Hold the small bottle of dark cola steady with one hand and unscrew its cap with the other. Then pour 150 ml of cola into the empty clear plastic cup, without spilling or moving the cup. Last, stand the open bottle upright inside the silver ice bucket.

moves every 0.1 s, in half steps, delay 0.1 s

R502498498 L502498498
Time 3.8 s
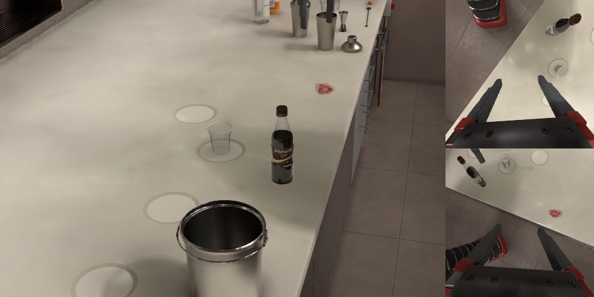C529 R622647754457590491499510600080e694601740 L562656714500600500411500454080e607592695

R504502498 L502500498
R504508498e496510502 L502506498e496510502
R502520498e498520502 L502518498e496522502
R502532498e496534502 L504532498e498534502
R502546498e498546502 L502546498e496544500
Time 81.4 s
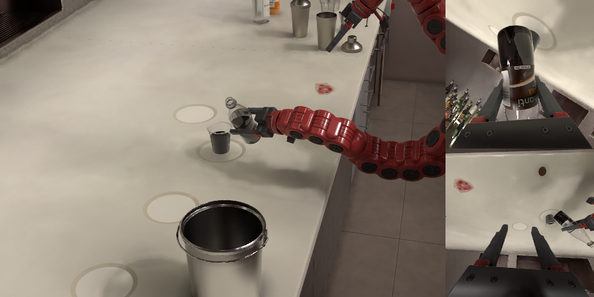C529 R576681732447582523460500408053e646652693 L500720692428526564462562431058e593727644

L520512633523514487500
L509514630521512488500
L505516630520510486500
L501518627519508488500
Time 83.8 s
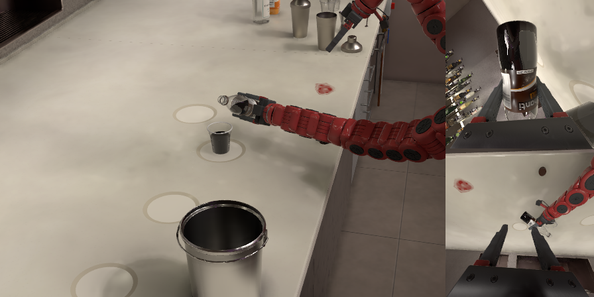C529 R576681732447582523460500408053e646652693 L501730740430509571472588461058e592725664

L513514511530498480500
L511504509530500478500
L511492507530500478500
L508478503528500479500
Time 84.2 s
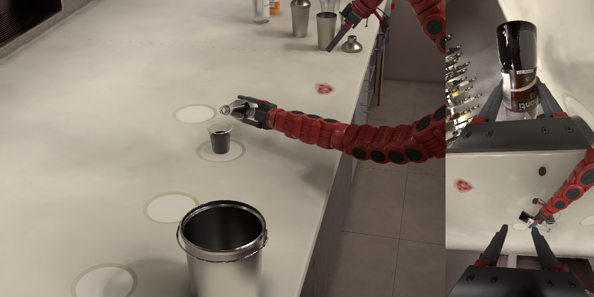C529 R576681732447582523460500408053e646652693 L502733741429504570481595475058e593730666

L508470503528500479500
L506468501522500483500
L506472499519500488500
L506478499511500493500
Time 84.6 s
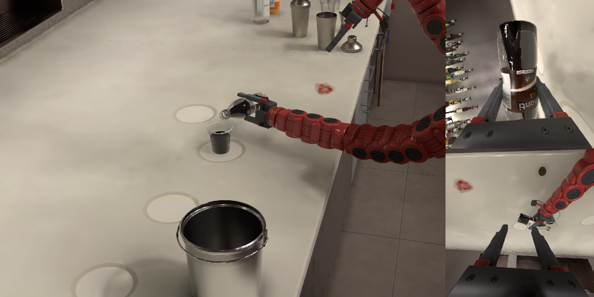C529 R576681732447582523460500408053e646652693 L503730742429502570492599489058e594729666

L504484496507500495500
hold
hold
hold
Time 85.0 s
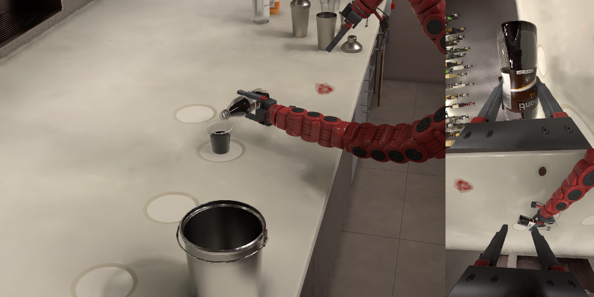C529 R576681732447582523460500408053e646652693 L503728742429501570496600494058e594728666

hold
hold
hold
hold
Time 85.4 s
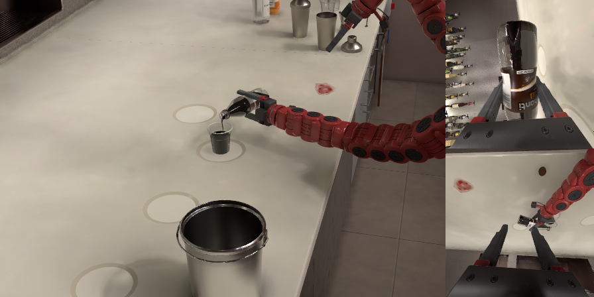C529 R576681732447582523460500408053e646652693 L503728742429501570496600495058e593728666

L506492499
hold
hold
hold
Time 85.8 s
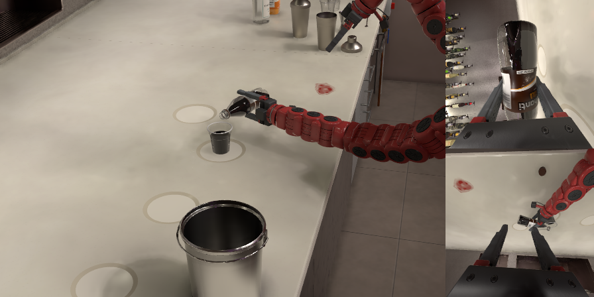C529 R576681732447582523460500408053e646652693 L503728742429501570496600495058e594727666

hold
hold
hold
hold
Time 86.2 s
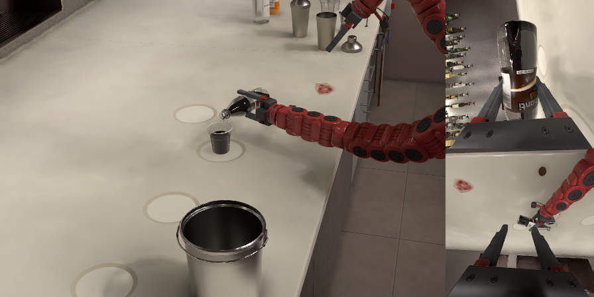C529 R576681732447582523460500408053e646652693 L503728742429501570496600495058e594727666

L504494496502500500500
hold
hold
hold
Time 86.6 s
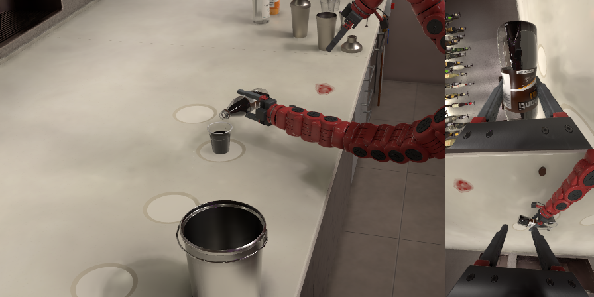C529 R576681732447582523460500408053e646652693 L503728742429501570496600495058e594728666

hold
hold
L506500497496500502500
L504506498491500507500
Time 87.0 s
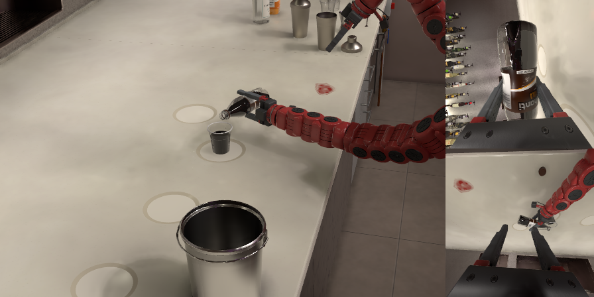C529 R576681732447582523460500408053e646652693 L503728742429500570496600495058e594728666

L504516498481500512500
L502522498476500517500
L501520494470500522500
L499510492467500524500
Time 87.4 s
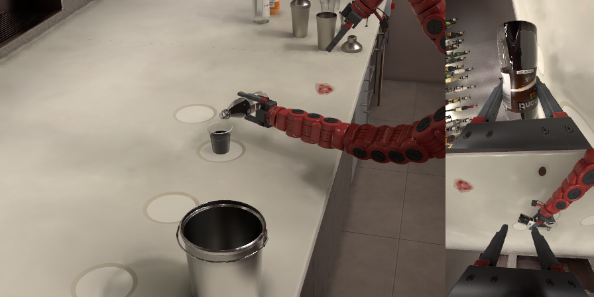C529 R576681732447582523460500408053e646652693 L503730742429502570491599488058e594729666

L497494488465500526500
L496480486465500526500
L494474485467500524500
L494472485470500522500
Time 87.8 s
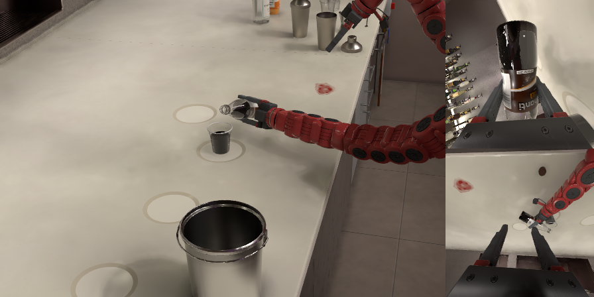C529 R576681732447582523460500408053e646652693 L502732740428506569478593470058e593728665

L496476486478500517500e491474491
L497480490484500514500e491480493
L499484492
hold
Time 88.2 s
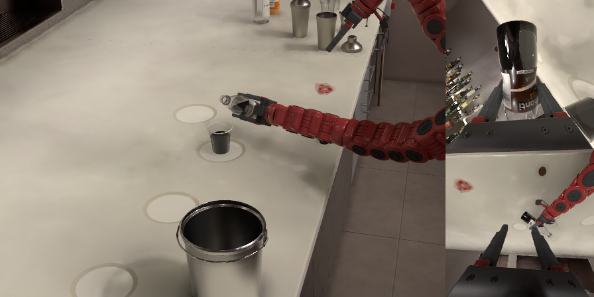C529 R576681732447582523460500408053e646652693 L501729738427508568469585457058e593725664

hold
hold
L504494500500500500500
hold
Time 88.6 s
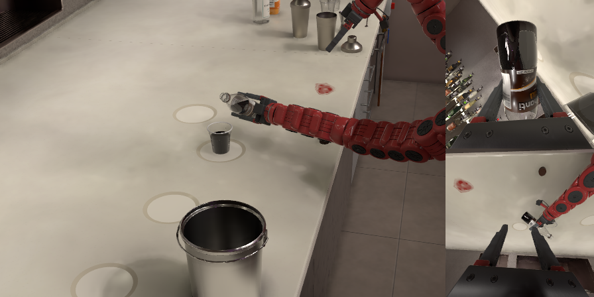C529 R576681732447582523460500408053e646652693 L500728738427508568467583455058e593724664

hold
L504494498
hold
hold
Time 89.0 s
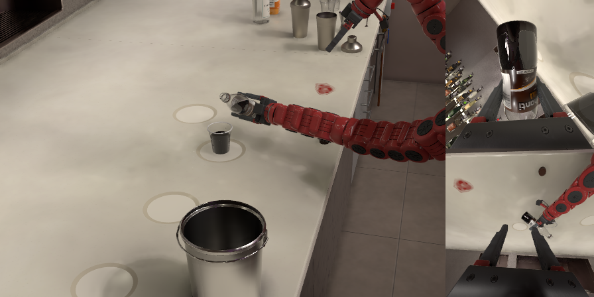C529 R576681732447582523460500408053e646652693 L500728738427508568467583455058e592724664

hold
hold
hold
hold
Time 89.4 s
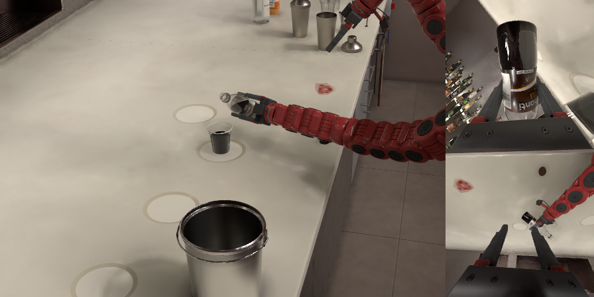C529 R576681732447582523460500408053e646652693 L500728738427508568467583455058e593724664

hold
hold
hold
L506498503507500495500
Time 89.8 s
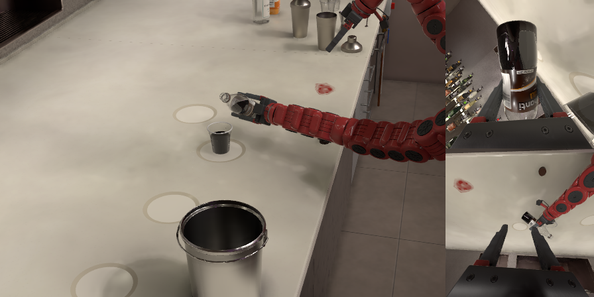C529 R576681732447582523460500408053e646652693 L500728738427508568467583455058e593724664

L509502509515500490500
L512508513520500486500
L512510513522500483500
L513512511524500481500
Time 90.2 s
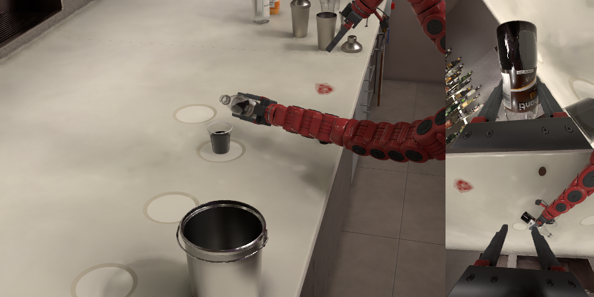C529 R576681732447582523460500408053e646652693 L501729739428507569471587460058e593725664

L511514507524500481500
L511512507526500481500
L509508505524500483500
L509496505524500483500
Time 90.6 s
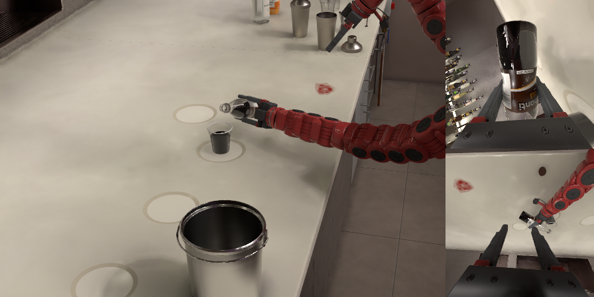C529 R576681732447582523460500408053e646652693 L502732741428506570479594471058e593728665

L509484505524500483500
L508472503524500481500
L506468501524500481500
L506468499520500484500
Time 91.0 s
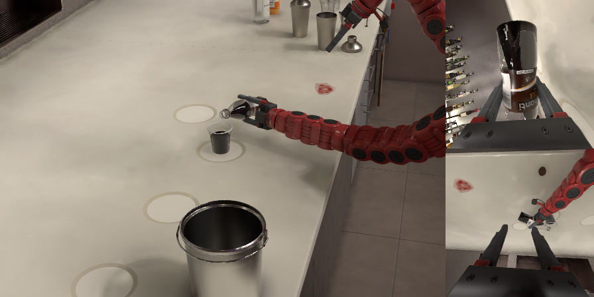C529 R576681732447582523460500408053e646652693 L503732742429503570488598484058e594730666

L506472499517500488500
L504478498513500492500
L504482498
hold
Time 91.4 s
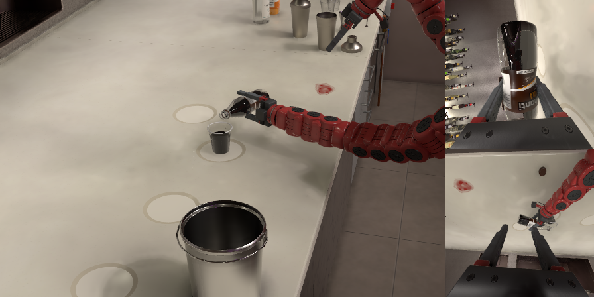C529 R576681732447582523460500408053e646652693 L503728742429502570496600494058e594727666

hold
hold
hold
hold
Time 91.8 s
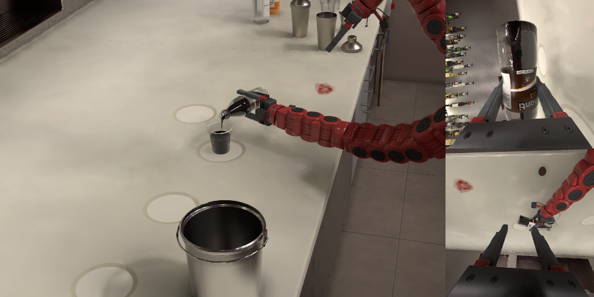C529 R576681732447582523460500408053e646652693 L503728742429501570496600496058e594728666

hold
hold
hold
L506500499496500502500
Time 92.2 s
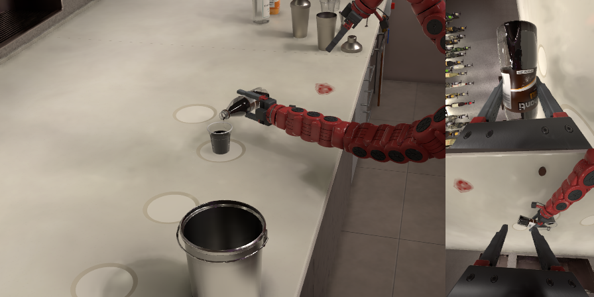C529 R576681732447582523460500408053e646652693 L503728742429501570496600495058e594728666

L506506499491500505500
L506516499483500512500
L504522498476500517500
L501520494470500522500
